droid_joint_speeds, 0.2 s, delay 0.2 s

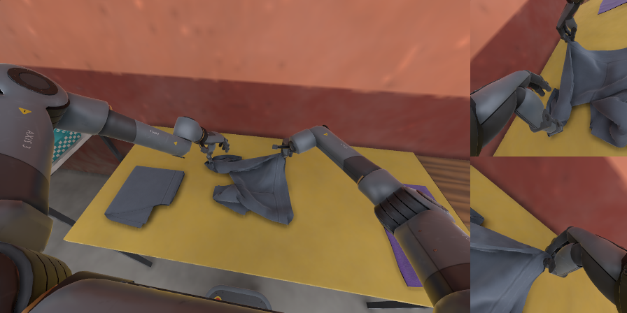R joints 52 32 -49 52 -140 47 -148, 717 -140 332, 0 -1 -100, 100 1 0, 0, tips 18 46 120, 25 59 124, 6 57 124, -13 53 121. L joints 91 58 -127 96 41 -6 67, 627 165 392, 0 0 -100, -80 60 0, 71, tips 17 -3 124, 28 -91 125, 6 -91 125, -17 -91 121. Torso joints 821. Base. Head 9 49. Camera 128 12 962, 65 10 -75, 15 -99 0

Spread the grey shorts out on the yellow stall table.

[0.00, 0.00, 0.00, -0.01, 0.00, 0.00, -0.01, 1.00, 0.000, 0.000, 0.000, 0.000, 0.000, 0.000, 0.000, 0.000, 0.000, 0.000, 0.000, 0.000, 0.01, -0.17, 0.04, 0.22, -0.14, -0.01, -0.14, 0.24, 0.000, 0.000, 0.000, 0.000, 0.000, 0.000, 0.000, 0.000, 0.000, 0.000, 0.000, 0.000, 0.000, 0.000, 0.000, 0.00, 0.00, 0.00]
